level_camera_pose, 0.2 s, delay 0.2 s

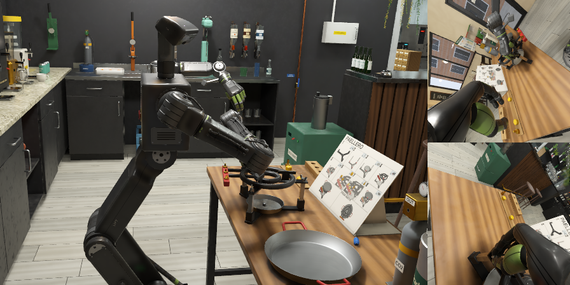R 156 587 1700, 9 99 -15, 65 5 76, 3, tips 12 35 124, 21 47 123, 4 59 124, -13 62 122, -28 54 109. L 139 423 2044, 42 90 4, -31 10 95, 26, tips 16 -26 125, 24 -67 125, 6 -67 125, -10 -40 66, -21 -39 60. Base. Camera 734, 1 28 96, 100 -5 0
R539647675509599485565505576003t500500500i500500500m500500500r500500500l500500500 L535606761542590504469510595026t500500500i500500500m500500500r500500500l500500500 B500500500

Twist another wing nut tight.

R539647675509598485565506576029t502488500i500519502m500510501r500509500l500515500 Lt500501500m500500501r500499499
